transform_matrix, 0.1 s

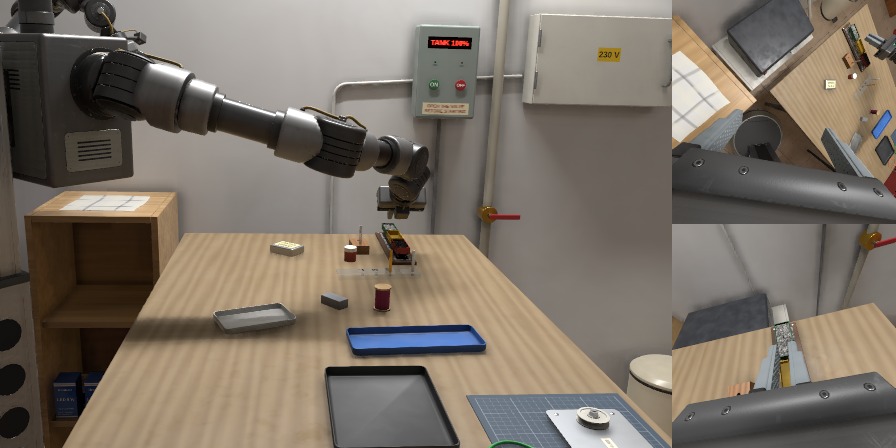R 710 -429 84, 62 54 -57, 66 -75 0, 14. L 374 122 354, 26 -35 -90, -21 -93 31, 110. Base. Camera -658 -1278 451, 77 58 -24, 61 -79 3
right matrix: 0.433 0.658 0.616 0.710 0.376 -0.753 0.541 -0.429 0.820 -0.002 -0.573 0.084; gripper: 0.014
left matrix: 0.944 -0.207 0.256 0.374 -0.108 -0.929 -0.353 0.122 0.311 0.306 -0.900 0.354; gripper: 0.110
base: 0.000 0.000 0.000

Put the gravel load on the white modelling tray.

right matrix: 0.430 0.664 0.612 0.730 0.379 -0.748 0.544 -0.409 0.819 -0.002 -0.573 0.070
left matrix: 0.944 -0.207 0.256 0.374 -0.108 -0.929 -0.354 0.122 0.311 0.306 -0.900 0.354
